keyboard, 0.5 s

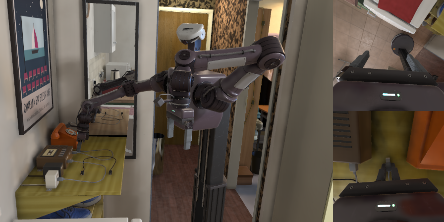R -509 715 1646, -20 98 -5, -26 0 97, 14. L 58 356 946, 0 100 0, -45 0 89, 110. Base. Camera 732, 1 26 97, 100 -5 0

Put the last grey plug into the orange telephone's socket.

R> d8 r11 w4 x14
